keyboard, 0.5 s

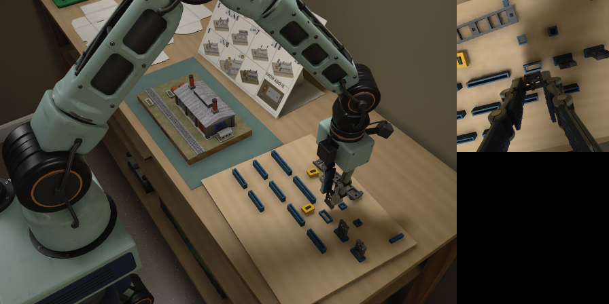R 209 761 593, 0 100 1, 48 0 -88, 25. Base. Camera 871, -2 73 68, 100 2 0

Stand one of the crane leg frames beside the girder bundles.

> r15 x25
